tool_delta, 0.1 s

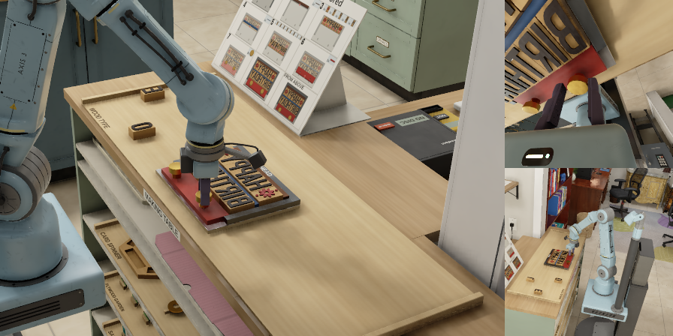R -64 804 1262, -1 100 0, 13 0 -99, 35. Camera 860, 1 51 86, 100 -3 0

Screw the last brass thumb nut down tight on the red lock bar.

R502500500500500486500
